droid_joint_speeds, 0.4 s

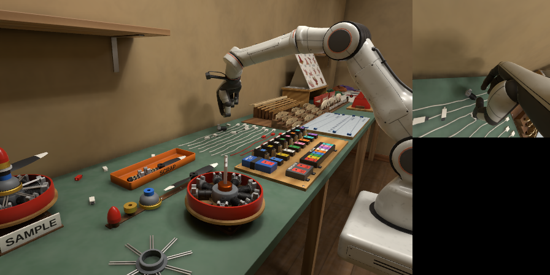R joints 10 33 70 -44 58 30, 788 -192 63, -4 -4 -100, 74 -67 0, 13, tips 24 43 154, 25 91 156, 9 62 105, -14 57 94, -30 56 85. Torso joints 327. Base. Camera 111 821 334, 59 -76 -29, -79 -62 1

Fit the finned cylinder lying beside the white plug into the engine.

[0.00, 0.13, -0.20, -0.10, 0.17, 0.08, 0.91, 0.000, 0.000, 0.000, 0.000, 0.000, 0.000, 0.000, 0.000, 0.000, 0.000, 0.000, 0.000, 0.000, 0.000, 0.000, 0.000, 0.000, 0.000, 0.000]
